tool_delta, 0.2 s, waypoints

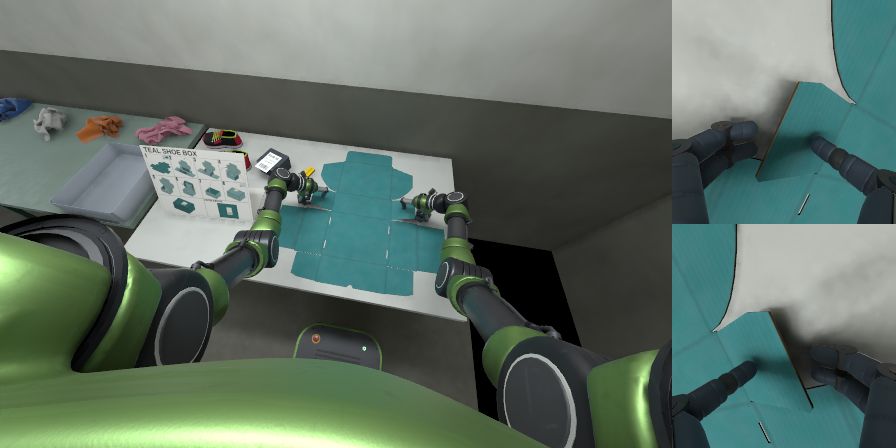R 332 849 548, -17 95 26, 83 28 -49, 53, tips 0 -36 132, 12 34 134, -12 34 134. L -93 847 622, 25 95 18, 95 -27 16, 52, tips 0 35 133, 12 -34 134, -12 -33 134. Base. Camera 1647, 0 87 50, 100 0 0

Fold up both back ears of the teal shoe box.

R493479496501500500501t500500500i500500500m500500500 L492521497499501500501t500500500i500501500m500500500 B500500500
